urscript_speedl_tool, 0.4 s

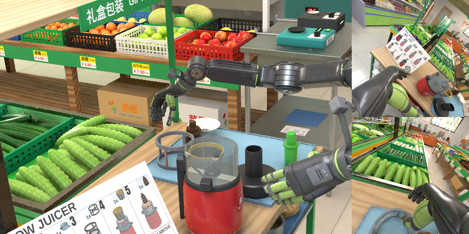R -94 760 1735, -21 94 -25, -75 1 66, 48, tips 15 15 124, 21 78 125, 4 78 125, -12 79 121, -28 81 109. L 202 558 993, -8 45 89, 91 -32 24, 96, tips 15 12 123, 21 -106 124, 4 -106 125, -13 -107 122, -28 -104 102. Base. Camera 905, -2 40 92, 100 6 0

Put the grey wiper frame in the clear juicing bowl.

speedl(in_tool([-0.004, 0.005, 0.004, 0.00, 0.00, 0.00]), a=5) # right
rq_move(128) # right
set_thumb([0.000, 0.000, 0.000]) # right
set_index([0.000, 0.000, 0.000]) # right
set_middle([0.000, 0.000, 0.000]) # right
set_ring([0.000, 0.000, 0.000]) # right
set_little([0.000, 0.000, 0.000]) # right
speedl(in_tool([0.000, 0.001, -0.001, 0.00, 0.00, 0.00]), a=5) # left
rq_move(0) # left
set_thumb([0.000, 0.000, 0.000]) # left
set_index([0.000, 0.000, 0.000]) # left
set_middle([0.000, 0.000, 0.000]) # left
set_ring([0.000, 0.000, 0.000]) # left
set_little([0.000, 0.000, 0.000]) # left
set_base([0.000, 0.000, 0.000])
